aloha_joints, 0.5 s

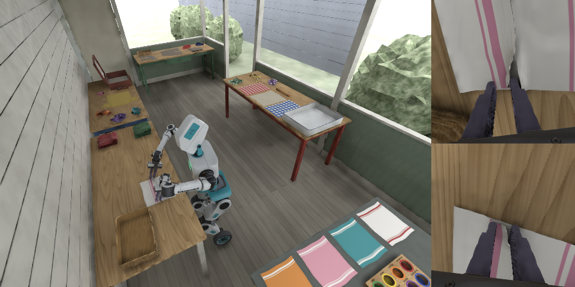R joints 98 63 -110 120 -112 57 -34, 493 -241 27, 42 15 -90, -90 -10 -44, 21. L joints 111 13 -120 113 72 -64 21, 462 35 28, 43 1 -90, -90 -10 -43, 22. Torso joints 288. Base. Camera 264 1223 1506, -21 -74 -64, -95 31 -5
[1.929, 0.225, -2.100, 1.975, 1.254, -1.120, 0.372, 0.17, 1.712, 1.106, -1.923, 2.089, -1.952, 0.990, -0.591, 0.17, 0.288, 0.000, 0.000, 0.000]

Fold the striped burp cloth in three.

[1.870, 0.268, -2.027, 1.779, 1.575, -1.120, 0.021, 0.17, 1.731, 0.949, -1.892, 1.869, -1.642, 1.166, -0.742, 0.17, 0.288, 0.000, 0.000, 0.000]
